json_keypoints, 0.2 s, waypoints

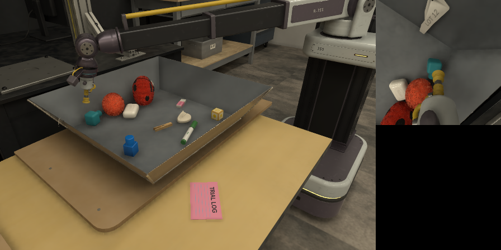R 965 -547 101, 17 -10 -98, 70 -69 19, 40. Camera 1387 268 519, -65 -55 -52, -64 77 -1
{"arm": {"points": [945.0, -534.2, 218.7, 944.3, -526.0, 95.2, 986.4, -567.1, 106.9]}}

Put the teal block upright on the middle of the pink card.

{"arm": {"points": [943.1, -547.9, 195.8, 929.3, -531.3, 74.0, 971.9, -573.4, 78.2]}}
